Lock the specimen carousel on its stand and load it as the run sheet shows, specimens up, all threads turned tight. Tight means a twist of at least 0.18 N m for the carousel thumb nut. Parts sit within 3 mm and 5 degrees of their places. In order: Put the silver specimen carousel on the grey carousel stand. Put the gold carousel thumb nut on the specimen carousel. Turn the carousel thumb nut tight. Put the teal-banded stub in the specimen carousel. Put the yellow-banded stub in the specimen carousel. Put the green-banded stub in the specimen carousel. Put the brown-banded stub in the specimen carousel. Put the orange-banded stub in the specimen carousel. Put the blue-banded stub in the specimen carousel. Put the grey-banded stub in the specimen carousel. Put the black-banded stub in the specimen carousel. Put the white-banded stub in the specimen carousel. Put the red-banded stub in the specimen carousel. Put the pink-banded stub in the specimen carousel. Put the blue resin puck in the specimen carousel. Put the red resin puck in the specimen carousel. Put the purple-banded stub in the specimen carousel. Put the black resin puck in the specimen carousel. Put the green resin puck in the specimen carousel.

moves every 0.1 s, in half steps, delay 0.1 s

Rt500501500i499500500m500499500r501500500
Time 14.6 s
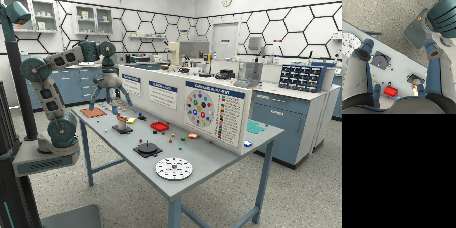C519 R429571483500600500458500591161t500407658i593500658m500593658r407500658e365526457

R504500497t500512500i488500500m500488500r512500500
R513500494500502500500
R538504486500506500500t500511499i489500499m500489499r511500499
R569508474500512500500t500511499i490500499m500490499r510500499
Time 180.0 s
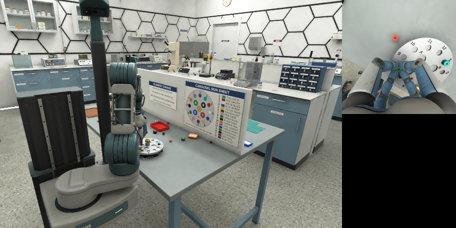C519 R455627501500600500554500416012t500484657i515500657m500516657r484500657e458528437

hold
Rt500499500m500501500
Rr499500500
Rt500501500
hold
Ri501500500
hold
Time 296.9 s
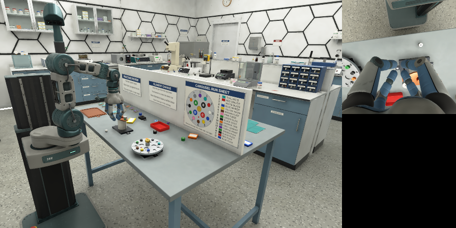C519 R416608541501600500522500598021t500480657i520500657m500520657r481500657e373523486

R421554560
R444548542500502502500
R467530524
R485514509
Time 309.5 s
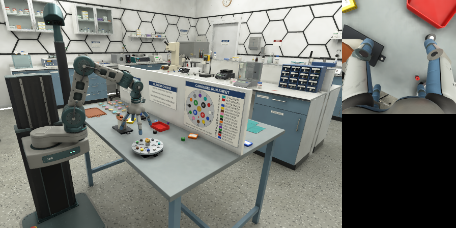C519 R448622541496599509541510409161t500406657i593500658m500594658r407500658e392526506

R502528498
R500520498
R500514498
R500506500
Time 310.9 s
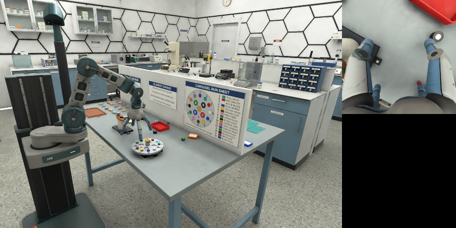C519 R448629541496599509541510409161t500406657i593500658m500594657r407500658e395527507

hold
Rm500498501
Rm500498501
Rm500498501
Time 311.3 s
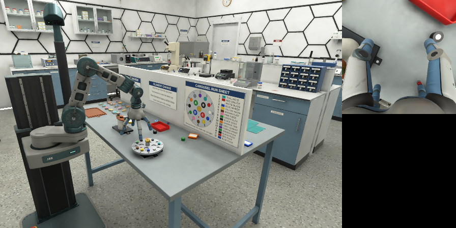C519 R448629541496600509541510409161t500406657i593500658m500594657r407500658e395527507

hold
Rm500498501
hold
R499500504
R500500512502500502500m500497500
R499500518
R499502520
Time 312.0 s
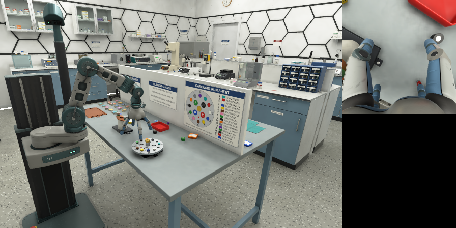C519 R448629542496599510541510409161t500406657i593500658m500593657r407500658e395527508

R499502520
R501500516m500499501
R500500510
hold
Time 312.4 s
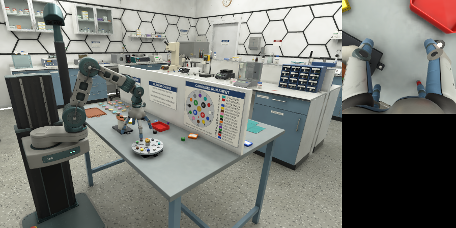C519 R448629546496599509541510409161t500406657i593500658m500593657r407500658e396528510

R500502502
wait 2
R500494500
R500490500
R500486500m500499501
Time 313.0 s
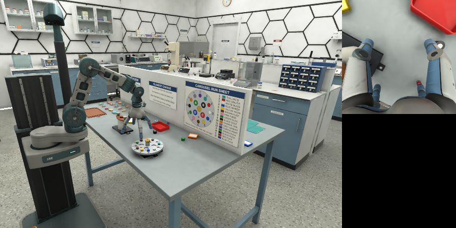C519 R448629547496599509541510409161t500406657i593500658m500593657r407500658e396528510

R500486500m500501500
hold
hold
hold
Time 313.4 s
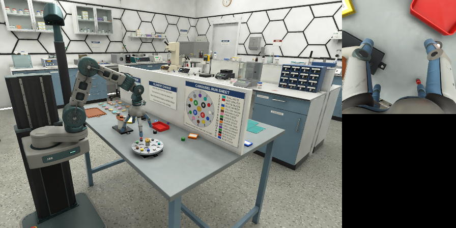C519 R448627547496599510541511409161t500406657i593500658m500593658r407500658e395528510

R500498500t500512500i489500500m500489500r512500500
R500496500m500488500
R500492500498500498500t500511499i489500499m500490499r511500499
R500488500496500499500t500511499i490500499m500491499r510500499
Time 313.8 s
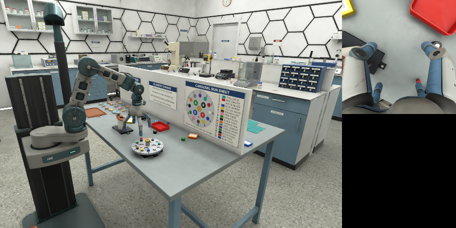C519 R448626547496599510541511409146t500418658i583500658m500583658r417500658e395528510

R500484500493498497500t500512500i489500500m500490500r511500500
R500484500493500497500t500512500i488500500m500489500r512500500
R498482500493500497500t500513500i488500500m500489500r512500500
R500482500493500497500t500512500i489500500m500489500r512500500
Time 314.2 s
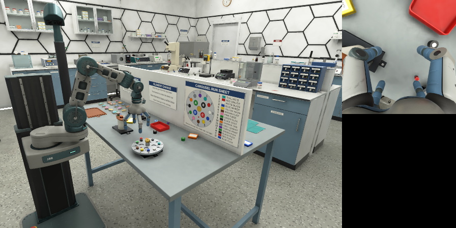C519 R448623547497600506541507409124t500431657i572500658m500573658r428500658e393527510

R500484500493500497500t500512500i488500500m500489500r512500500
R500488500493500497500t500512500i488500500m500489500r512500500
R500492500t500512500i488500500m500489500r512500500
R500494500t500512500i488500500m500488500r512500500
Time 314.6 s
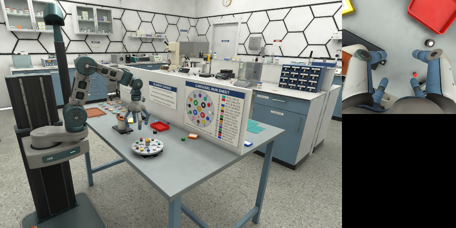C519 R448620547499600501541501409091t500448657i556500658m500558658r444500658e391526512

R500498500t500512500i488500500m500488500r512500500
Rt500512500i488500500m500488500r512500500
Rt500512500i487500500m500487500r513500500
Rt500512500i487500500m500487500r513500500
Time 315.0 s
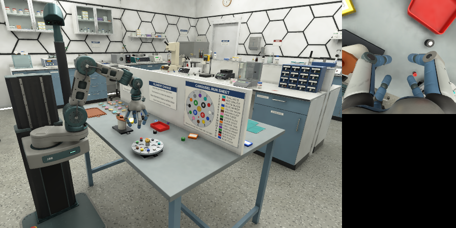C519 R448620547499600501541501409062t500464658i542500658m500544658r459500658e391526512

Rt500512500i487500500m500487500r513500500
Rt500510500i487500500m500487500r513500500
Rt500505500i488500500m500487500r512500500
R500498498t500503500i494500500m500493500r506500500
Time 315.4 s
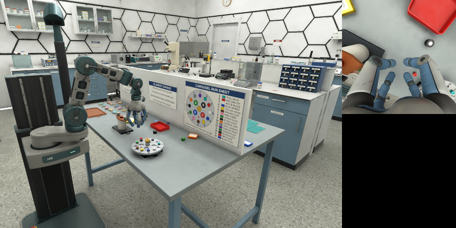C519 R448620547499600501541501409035t500477658i528500658m500531658r472500658e391526512

R501496494498506500500i495500500m500493500r504500500
R505494483498516500500t500504499i495500498m500495498r505500498
R511494468500534498500t500501500i498500500m500497500r501500500
R516496449500552498500m500499500
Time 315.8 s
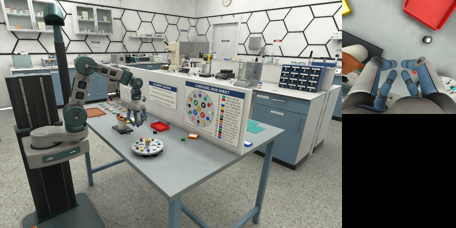C519 R448619545499600500537500407022t500480657i520500658m500521658r480500658e391526511

R519498432500570500500
R522498427500574500500
R519498434498566500500
R514500449498552500500
